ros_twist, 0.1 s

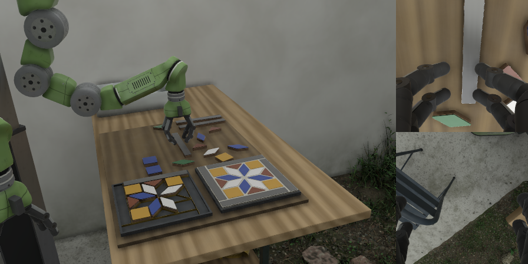R 446 -268 137, 0 0 -100, 0 100 0, 126, tips 18 -74 147, 18 74 147, -18 74 147, -18 -74 147. L 374 434 63, 1 -1 -100, 68 73 0, 29, tips 19 22 147, 18 -22 147, -18 -22 147, -18 22 146. Base. Camera 1056 -575 630, -47 78 -41, 87 49 -5

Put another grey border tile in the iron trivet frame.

right_twist: {linear: {x: 0.000, y: 0.000, z: 0.000}, angular: {x: 0.00, y: 0.00, z: 0.00}}
right_gripper: {position: 0.126}
right_thumb: {thumb_x: 0.000, thumb_y: 0.000, thumb_z: 0.000}
right_index: {index_x: 0.000, index_y: 0.000, index_z: 0.000}
right_middle: {middle_x: 0.000, middle_y: 0.000, middle_z: 0.000}
right_ring: {ring_x: 0.000, ring_y: 0.000, ring_z: 0.000}
left_twist: {linear: {x: -0.063, y: 0.108, z: -0.030}, angular: {x: 0.00, y: 0.00, z: 0.00}}
left_gripper: {position: 0.029}
left_thumb: {thumb_x: 0.000, thumb_y: 0.000, thumb_z: 0.000}
left_index: {index_x: 0.000, index_y: 0.000, index_z: 0.000}
left_middle: {middle_x: 0.000, middle_y: 0.000, middle_z: 0.000}
left_ring: {ring_x: 0.000, ring_y: 0.000, ring_z: 0.000}
cmd_vel: {linear: {x: 0.000, y: 0.000}, angular: {z: 0.00}}
